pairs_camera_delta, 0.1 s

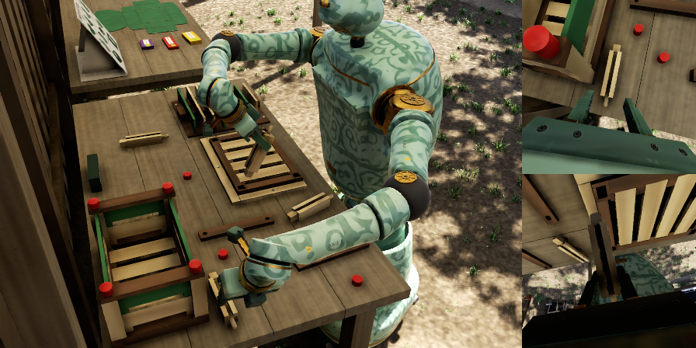R 6 -84 1320, 56 53 64, -36 -54 76, 29. L -49 248 1001, -31 51 81, 91 -8 40, 54. Base. Camera 869, 0 -81 -59

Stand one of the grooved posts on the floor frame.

R: position x=+34 y=-18 z=+10 rotation rx=+4.0 ry=+5.2 rz=-8.0 grip=-29 | L: position x=+0 y=+0 z=+0 | base forward=+0 left=+0 turn_left=+0.0
